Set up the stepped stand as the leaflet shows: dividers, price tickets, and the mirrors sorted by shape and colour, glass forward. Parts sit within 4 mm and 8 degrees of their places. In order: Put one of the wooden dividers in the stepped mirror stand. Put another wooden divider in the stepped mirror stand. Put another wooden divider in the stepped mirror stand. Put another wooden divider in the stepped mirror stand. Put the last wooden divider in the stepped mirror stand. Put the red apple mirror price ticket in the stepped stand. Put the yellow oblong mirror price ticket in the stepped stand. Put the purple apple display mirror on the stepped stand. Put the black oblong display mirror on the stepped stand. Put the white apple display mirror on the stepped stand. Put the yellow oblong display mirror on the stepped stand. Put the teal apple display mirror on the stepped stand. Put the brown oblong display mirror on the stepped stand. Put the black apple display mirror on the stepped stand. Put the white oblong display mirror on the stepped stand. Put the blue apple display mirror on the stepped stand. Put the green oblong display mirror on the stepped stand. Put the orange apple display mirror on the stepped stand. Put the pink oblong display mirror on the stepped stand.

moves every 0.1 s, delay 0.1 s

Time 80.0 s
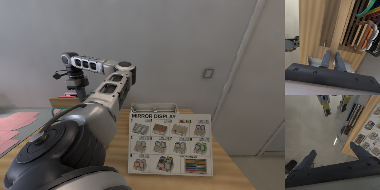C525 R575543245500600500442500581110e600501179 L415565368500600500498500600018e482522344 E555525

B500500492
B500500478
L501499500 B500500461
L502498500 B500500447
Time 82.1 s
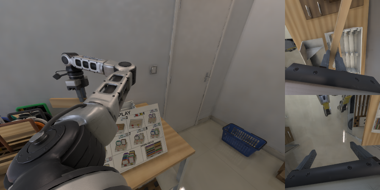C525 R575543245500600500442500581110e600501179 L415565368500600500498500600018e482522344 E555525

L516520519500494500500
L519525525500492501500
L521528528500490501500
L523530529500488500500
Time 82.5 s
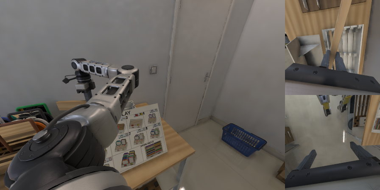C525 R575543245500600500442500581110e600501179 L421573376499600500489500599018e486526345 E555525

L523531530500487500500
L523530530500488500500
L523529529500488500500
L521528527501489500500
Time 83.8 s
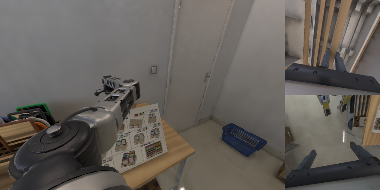C525 R575543245500600500442500581110e600501179 L441601402499600500457500590018e486540346 E555525

L500499500
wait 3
L501506500
L502513501500501501500
L502515501
L501512500500500500500
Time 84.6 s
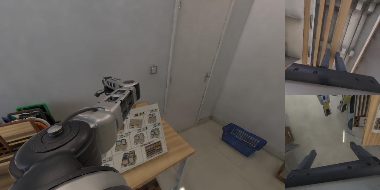C525 R575543245500600500442500581110e600501179 L441603402498600500457500590018e486542346 E555525

L500508500
L500505500
L502502502
L504500504
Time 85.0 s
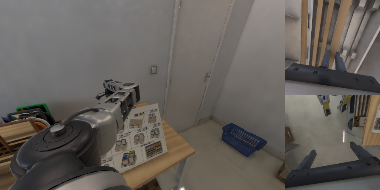C525 R575543245500600500442500581110e600501179 L441608402498600499457500590018e486544345 E555525

hold
L503500503
hold
hold
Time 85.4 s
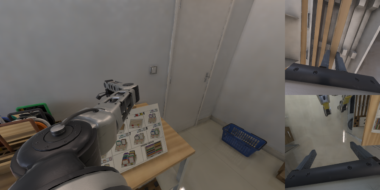C525 R575543245500600500442500581110e600501179 L441608403498600499457500590018e485544346 E555525

L501500501
L499500499
L498502499501500499500
L499504499501500498500
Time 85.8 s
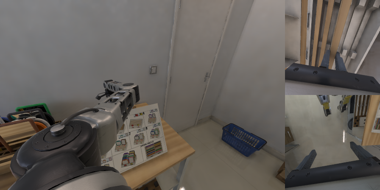C525 R575543245500600500442500581110e600501179 L441608402498600499457500590018e485544345 E555525

L499505499
L500507500
L500510500
L500513499
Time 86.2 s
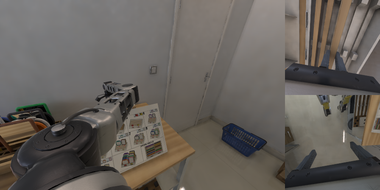C525 R575543245500600500442500581110e600501179 L441611402500600500457500590018e484545346 E555525

L500514499
L500515500
L500514500
L500512500
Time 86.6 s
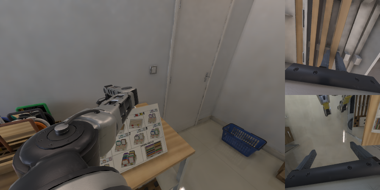C525 R575543245500600500442500581110e600501179 L441618402500600500457500590018e483548345 E555525

L500509500
L500506500
L500503499
hold
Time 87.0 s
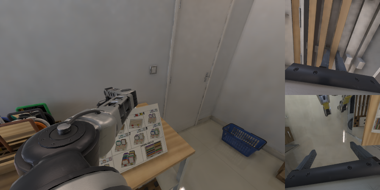C525 R575543245500600500442500581110e600501179 L441622402500600500457500590018e482551345 E555525

L500500500
hold
hold
L500501500500500500510
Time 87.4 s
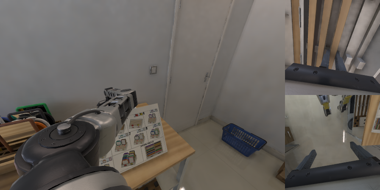C525 R575543245500600500442500581110e600501179 L441622402500600500457500590018e482551345 E555525

hold
hold
hold
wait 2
L499489499
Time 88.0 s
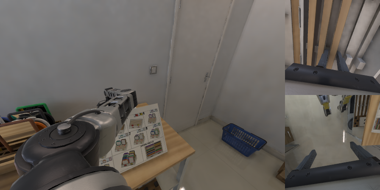C525 R575543245500600500442500581110e600501179 L441622402500600500457500590028e482551345 E555525

L498478496
L494476487
L488482477
L481489466
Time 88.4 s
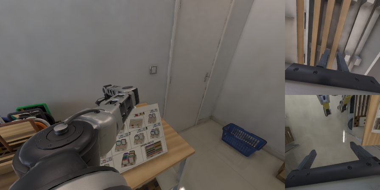C525 R575543245500600500442500581110e600501179 L439615400500600500457500590028e485547345 E555525

L477494457e513497497
L476499455
L478502459
L482504467
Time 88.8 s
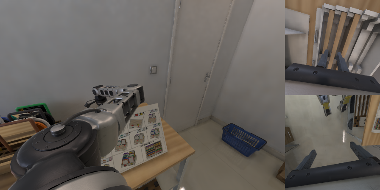C525 R575543245500600500442500581110e600501179 L431612383500600501457499590028e491545344 E555525

L486504476
L493503487
L498501495
hold
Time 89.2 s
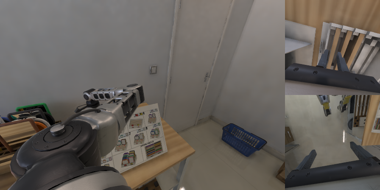C525 R575543245500600500442500581110e600501179 L425613372500600500457500590028e490545344 E555525

hold
B499500501
B492500506
B479500516
B464499527
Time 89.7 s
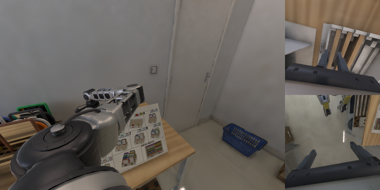C525 R575543245500600500442500581110e599501179 L425613372500600500457500590028e490545344 E555525

L496500498 B451498535
B443498541
R499500500 B441498543
B443498542
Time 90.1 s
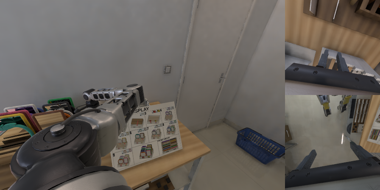C525 R575543245500600500442500581110e600501179 L425613372500600500457500590028e490545344 E555525

B449498537
B460499530
R502500500 B474499520
B489500509
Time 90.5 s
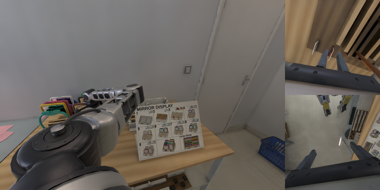C525 R575543246500600500442500581110e601501180 L425613372500600500457500590028e491545345 E555525

R503501500 L503500502
R502501500
hold
hold
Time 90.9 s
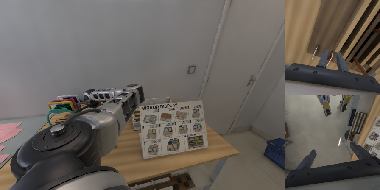C525 R575543245500600500442500581110e600501179 L425613372500600500457500590028e490545344 E555525

hold
hold
L492500499500503500500
L483500498500506500500
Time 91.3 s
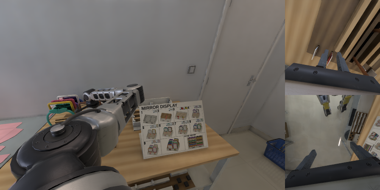C525 R575543245500600500442500581110e600501179 L425613372500600500457500590028e490545344 E555525

L476501497500509500500
L473501497500511500500
L473501498500511500500
L476501498500509500500
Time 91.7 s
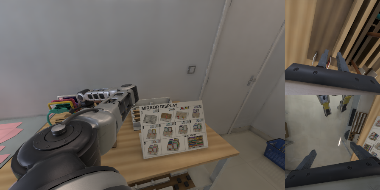C525 R575543245500600500442500581110e600501179 L416614371500600500469500595028e482545346 E555525

L482500498500507500500
L487500498500505500500
L493500499
hold
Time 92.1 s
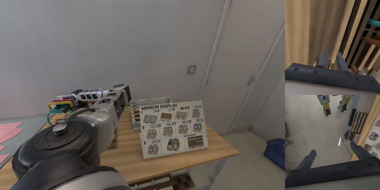C525 R575543245500600500442500581110e600501179 L408614370500600500479500598028e474546347 E555525

hold
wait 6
L500500501
hold
hold
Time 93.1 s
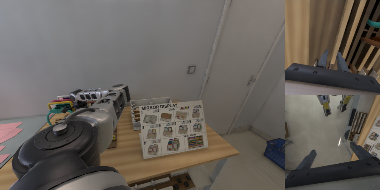C525 R575543245500600500442500581110e600501179 L407614370500600500480500598028e474546347 E555525

hold
L491504501
L481509501
L469515502
L461518503
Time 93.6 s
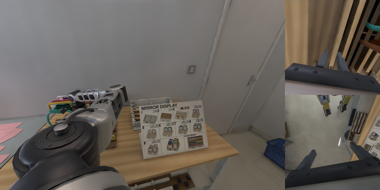C525 R575543245500600500442500581110e600501179 L403616370500600500480500598028e469547347 E555525

L457518501
L459516499
L468514497
L478513497
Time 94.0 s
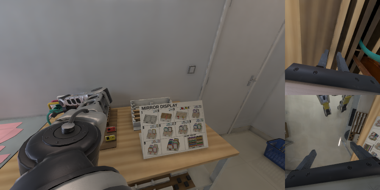C525 R575543245500600500442500581110e600501179 L386623371501600499480501598028e450549343 E555525

L489513499
L496512500
L500508500
hold
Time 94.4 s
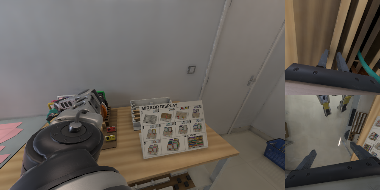C525 R575543245500600500442500581110e600501179 L380629370501600500480500598028e441550340 E555525

hold
L500500500500501500472
hold
hold
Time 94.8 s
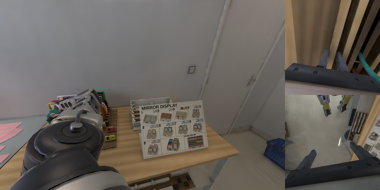C525 R575543245500600500442500581110e600501179 L380629370500600500480500598018e441550340 E555525

hold
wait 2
L500490500
L500480500
L500469500
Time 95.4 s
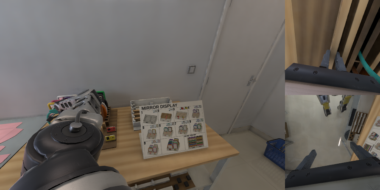C525 R575543245500600500442500581110e600501179 L380628370500600500481500598018e442550340 E555525

L501462500
L505465498
L511474495
L521484490e530502508
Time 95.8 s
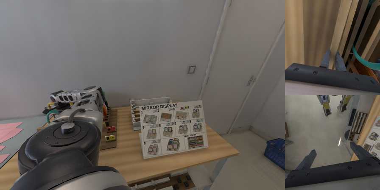C525 R575543245500600500442500581110e600501179 L381614369500600500481500598018e447546343 E555525

L531490486e541505508
L540494483
L543494481
L540495481
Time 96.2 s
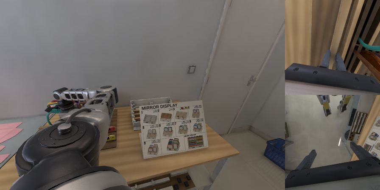C525 R575543245500600500442500581110e600501179 L393609364500600500481500598018e463547346 E555525

L535496483
L528497487
L521497491
L512499495
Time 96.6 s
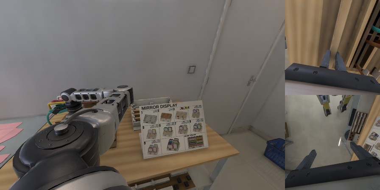C525 R575543245500600500442500581110e600501179 L408607358500600500481500598018e479547346 E555525

L504500498
L500500499
hold
B501500499
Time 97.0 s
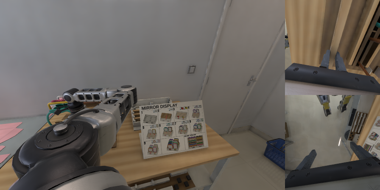C525 R575543245500600500442500581110e600501179 L411607356500600500481500598018e483547346 E555525

B508500495
B521500486
B535499477
L504499502 B547499469
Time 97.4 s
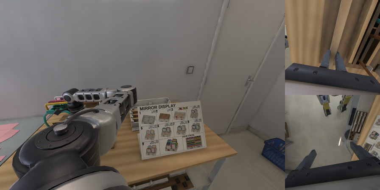C525 R575543245500600500442500581110e601501179 L412607356501600500481500598018e483547346 E555525

L503499501500500501500 B556498463
B560498460
B560498460
R501500499 B556498463
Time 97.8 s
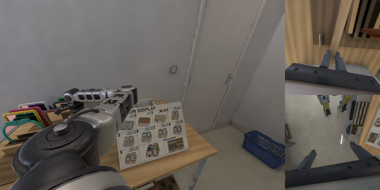C525 R575543245500600500442500581110e600501179 L412607356500600500481500598018e483547346 E555525

B548498468
B536499475
B522499484
R497499499 L497499498
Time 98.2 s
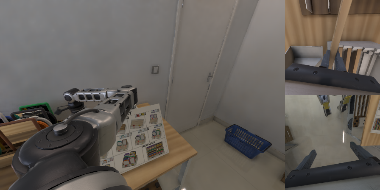C525 R575543245500600500442500581110e599501178 L411607356499600500481500598018e482547345 E555525

hold
L498499499
hold
hold
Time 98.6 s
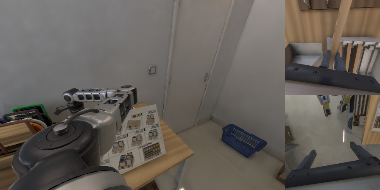C525 R575543245500600500442500581110e601501179 L411607356500600500480500598018e483547346 E555525

hold
hold
hold
L501499501
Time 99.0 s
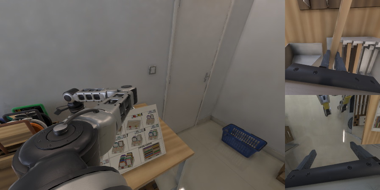C525 R575543245500600500442500581110e600501179 L411607356500600500481500598018e483547346 E555525

L504496508
L508492518
L514489529
L518487537
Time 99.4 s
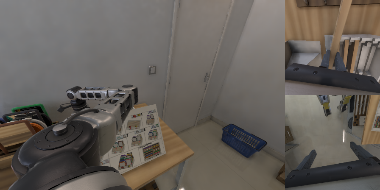C525 R575543245500600500442500581110e600501179 L414605362500600500480500598018e484546346 E555525

L520486542500497501500
L520487544500494501500
L521491545500492500500
L521494546500490500500
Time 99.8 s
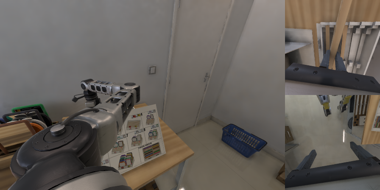C525 R575543245500600500442500581110e600501179 L422600380499600499475501597018e486544345 E555525

L521496546501489500500
L520497544501489500500
L517498538501492500500
L514498531501496500500
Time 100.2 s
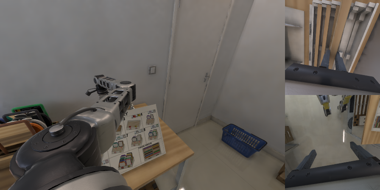C525 R575543245500600500442500581110e600501179 L431598399499600498460501591018e481542346 E555525

L510498523501498500500
L507499515
L503499507
hold
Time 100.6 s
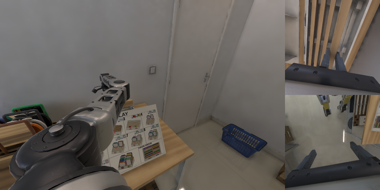C525 R575543245500600500442500581110e600501179 L435598408499600499457500590018e474542347 E555525

L499499500
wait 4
L500499500
L500500500
L498506499
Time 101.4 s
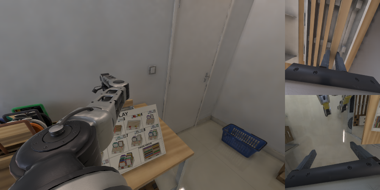C525 R575543245500600500442500581110e600501179 L435598408499600499457500590018e474541347 E555525

L497513498
L498514498
L500511499
L501508500
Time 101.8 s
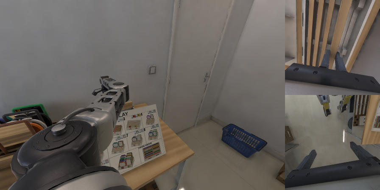C525 R575543245500600500442500581110e600501179 L434603407499600499457500590018e473544347 E555525

L501505501
L501502503
L503500504
L503499503
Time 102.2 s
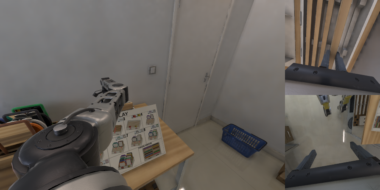C525 R575543245500600500442500581110e600501179 L434606408499600499457500590018e473545347 E555525

hold
hold
L501499501
L502499502
hold
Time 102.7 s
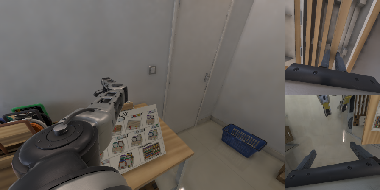C525 R575543245500600500442500581110e600501179 L435606409499600499457500590018e472545347 E555525

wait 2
L501500501
L500500500
L499502500
L499504500501500499500
